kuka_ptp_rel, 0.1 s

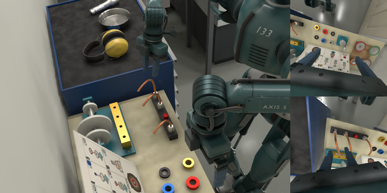R joints 102 52 -97 124 -91 79 -132, 405 -165 186, 19 9 -98, -41 91 1, 37. L joints -29 130 38 93 124 -91 26, 442 344 339, 0 0 -100, 0 100 0, 110. Torso joints 443. Base. Camera 653 725 997, -16 -68 -71, -94 33 -10

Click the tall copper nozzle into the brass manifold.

R: PTP_REL {A1 -0.15, A2 0.35, A3 -0.14, A4 0.23, A5 -0.24, A6 -0.13, A7 -0.10}
R: GRIP(30.4)
